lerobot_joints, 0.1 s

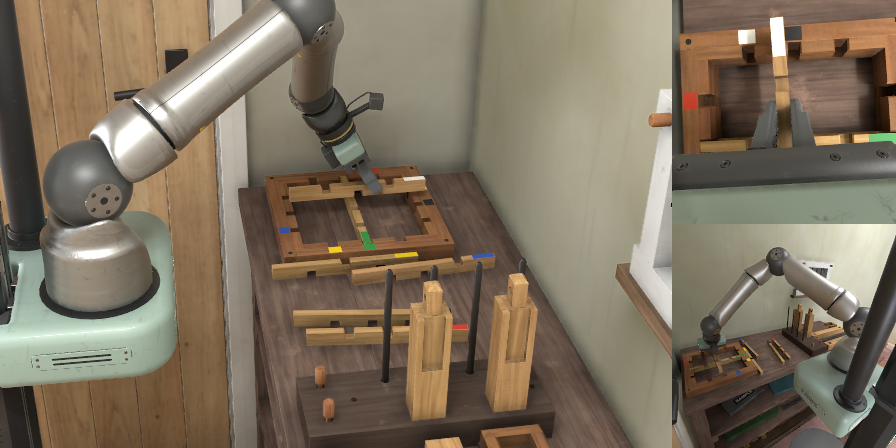R joints -24 59 38 95 88 -49 113, 509 427 71, 51 2 -86, 4 -100 0, 13. Torso joints 584. Base. Camera 157 -1336 1041, 14 85 -51, 99 -15 1
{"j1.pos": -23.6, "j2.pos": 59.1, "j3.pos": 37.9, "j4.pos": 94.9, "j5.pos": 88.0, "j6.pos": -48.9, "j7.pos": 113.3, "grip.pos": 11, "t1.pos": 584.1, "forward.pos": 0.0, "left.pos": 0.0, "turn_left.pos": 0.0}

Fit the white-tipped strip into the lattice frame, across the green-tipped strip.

{"j1.pos": -27.8, "j2.pos": 62.8, "j3.pos": 38.4, "j4.pos": 88.3, "j5.pos": 90.1, "j6.pos": -51.8, "j7.pos": 112.1, "grip.pos": 0, "t1.pos": 584.8, "forward.pos": 0.0, "left.pos": -0.2, "turn_left.pos": 0.0}
